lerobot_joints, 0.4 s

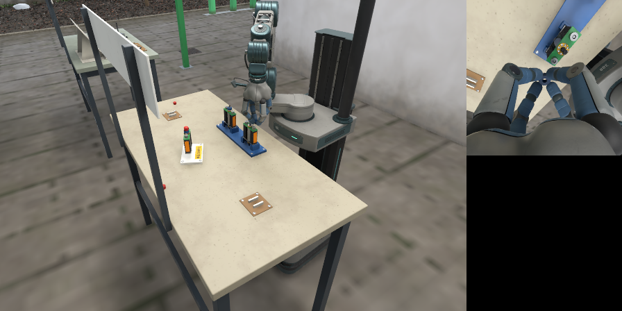R joints 46 -88 -16 127 0 68 -121, 355 46 167, 0 0 -100, -96 28 0, 17, tips 0 -17 157, 19 0 158, 0 19 158, -18 0 158. Torso joints 576. Base. Camera 1042 828 732, -48 -66 -58, -80 60 -2
{"j1.pos": 45.7, "j2.pos": -88.0, "j3.pos": -16.0, "j4.pos": 127.5, "j5.pos": -0.3, "j6.pos": 68.3, "j7.pos": -121.2, "grip.pos": 11, "thumb_x.pos": 0.0, "thumb_y.pos": -16.9, "thumb_z.pos": 157.3, "index_x.pos": 18.5, "index_y.pos": 0.0, "index_z.pos": 157.5, "middle_x.pos": 0.0, "middle_y.pos": 19.0, "middle_z.pos": 157.6, "ring_x.pos": -18.3, "ring_y.pos": 0.0, "ring_z.pos": 157.5, "t1.pos": 575.5, "forward.pos": 0.0, "left.pos": 0.0, "turn_left.pos": 0.0}

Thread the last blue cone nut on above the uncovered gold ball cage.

{"j1.pos": 52.0, "j2.pos": -86.1, "j3.pos": -20.6, "j4.pos": 130.7, "j5.pos": -0.8, "j6.pos": 70.1, "j7.pos": -139.9, "grip.pos": 1, "thumb_x.pos": 0.0, "thumb_y.pos": -13.3, "thumb_z.pos": 156.0, "index_x.pos": 13.2, "index_y.pos": 0.0, "index_z.pos": 155.2, "middle_x.pos": 0.0, "middle_y.pos": 12.6, "middle_z.pos": 154.9, "ring_x.pos": -13.0, "ring_y.pos": 0.0, "ring_z.pos": 155.1, "t1.pos": 575.5, "forward.pos": 0.0, "left.pos": 0.0, "turn_left.pos": 0.0}
